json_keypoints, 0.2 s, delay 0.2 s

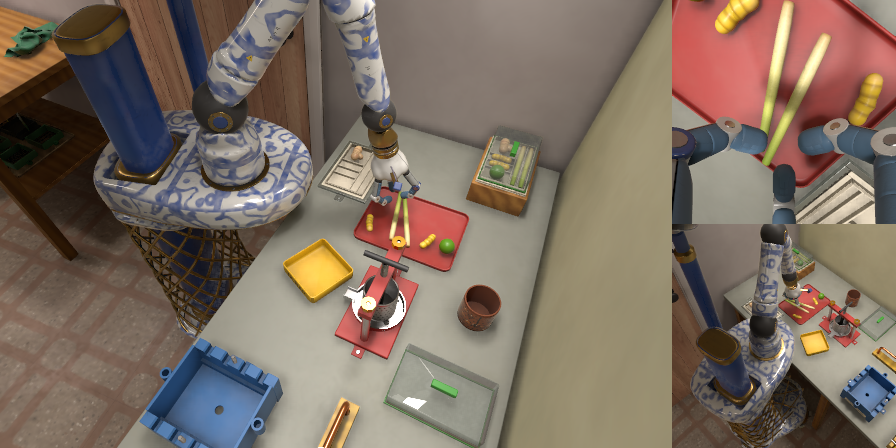R 439 85 76, 25 -1 -97, -96 16 -24, 27, tips 0 -22 133, 18 10 132, -18 11 132. Base. Camera 446 -669 882, -13 61 -78, 98 21 0
{"arm": {"points": [409.6, 85.5, 192.0, 461.4, 80.9, 81.4, 416.8, 88.2, 70.0], "thumb": [0.0, -22.5, 132.5], "index": [17.9, 10.0, 132.4], "middle": [-18.1, 10.6, 132.5]}, "base": [0.0, 0.0, 0.000]}

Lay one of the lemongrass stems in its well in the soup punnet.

{"arm": {"points": [416.8, 71.4, 188.1, 471.0, 69.3, 78.6, 427.2, 71.0, 66.3], "thumb": [0.0, -20.9, 132.8], "index": [18.5, 10.4, 132.8], "middle": [-18.2, 10.8, 132.8]}, "base": [-0.1, 0.1, 0.000]}
